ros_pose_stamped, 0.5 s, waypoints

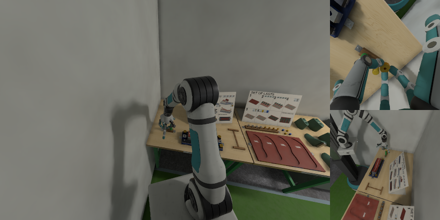R 570 39 904, -1 12 -99, 61 79 9, 18, tips 0 -17 145, 112 -36 129, 10 14 146, -11 13 146, -111 -36 130. Base. Camera 23 168 1634, 70 -16 -69, -23 -97 0
pose: {position: {x: 0.5697, y: 0.0393, z: 0.9041}, orientation: {x: -0.319, y: -0.946, z: -0.056, w: 0.022}}
gripper: {position: 0.0184}
thumb: {thumb_x: 0.0000, thumb_y: -0.0173, thumb_z: 0.1452}
index: {index_x: 0.1117, index_y: -0.0361, index_z: 0.1292}
middle: {middle_x: 0.0103, middle_y: 0.0139, middle_z: 0.1458}
ring: {ring_x: -0.0106, ring_y: 0.0134, ring_z: 0.1456}
little: {little_x: -0.1114, little_y: -0.0365, little_z: 0.1301}
base: {forward: 0.0000, left: 0.0000, turn_left: 0.000}

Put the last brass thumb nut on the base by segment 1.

pose: {position: {x: 0.4843, y: -0.0666, z: 0.9180}, orientation: {x: -0.298, y: -0.953, z: -0.051, w: 0.026}}
gripper: {position: 0.0033}
thumb: {thumb_x: 0.0000, thumb_y: -0.0011, thumb_z: 0.1351}
index: {index_x: 0.1113, index_y: -0.0358, index_z: 0.1294}
middle: {middle_x: 0.0012, middle_y: 0.0009, middle_z: 0.1369}
ring: {ring_x: -0.0007, ring_y: 0.0014, ring_z: 0.1368}
little: {little_x: -0.1120, little_y: -0.0367, little_z: 0.1293}
base: {forward: -0.0001, left: 0.0001, turn_left: 0.000}
